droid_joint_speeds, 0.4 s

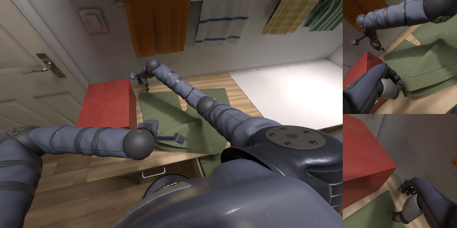R joints 51 16 -37 74 31 -70 18, 695 -110 231, 4 6 -100, 97 25 5, 61, tips 14 9 125, 21 85 126, 4 85 125, -13 86 122, -27 86 110. L joints 73 12 -94 133 36 -101 94, 330 -55 259, 0 0 -100, -93 37 0, 0, tips 18 -48 121, 16 -61 126, 4 -57 125, -12 -51 122, -27 -53 109. Torso joints 679. Base. Head -25 55. Camera 116 -31 724, 52 -24 -82, -42 -91 0

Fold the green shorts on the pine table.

[-0.01, -0.03, -0.03, -0.16, 0.09, 0.04, -0.15, 0.29, 0.002, -0.008, 0.000, 0.000, 0.004, 0.001, 0.000, 0.006, 0.000, 0.000, 0.006, 0.000, 0.000, 0.008, 0.000, 0.00, 0.00, 0.00, 0.00, 0.00, 0.00, 0.00, 1.00, 0.000, 0.000, 0.000, 0.000, 0.000, 0.000, 0.000, 0.000, 0.000, 0.000, 0.000, 0.000, 0.000, 0.000, 0.000, 0.000, 0.000, 0.000, 0.000, 0.00, 0.00]
